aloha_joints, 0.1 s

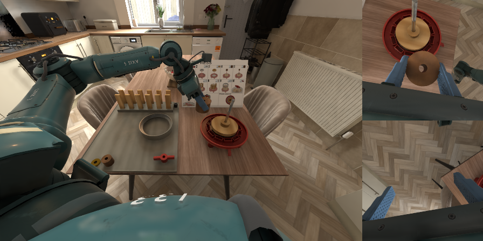R joints -1 117 25 114 -55 98 -147, 327 -352 342, 0 0 -100, 0 100 0, 110. L joints 95 53 -84 107 -79 64 -10, 489 125 240, 24 -51 -82, -90 -43 0, 51. Torso joints 334. Base. Head 26 43. Camera 104 36 507, 66 32 -68, 43 -90 0
[1.652, 0.919, -1.469, 1.872, -1.371, 1.122, -0.176, 0.47, -0.022, 2.044, 0.441, 1.997, -0.966, 1.711, -2.558, 1.00, 0.334, 0.000, 0.000, 0.000, 0.449, 0.751]

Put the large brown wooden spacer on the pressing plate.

[1.694, 0.762, -1.474, 1.715, -1.360, 1.139, -0.168, 0.38, -0.022, 2.043, 0.441, 1.997, -0.966, 1.712, -2.559, 1.00, 0.334, 0.000, 0.000, 0.000, 0.447, 0.750]
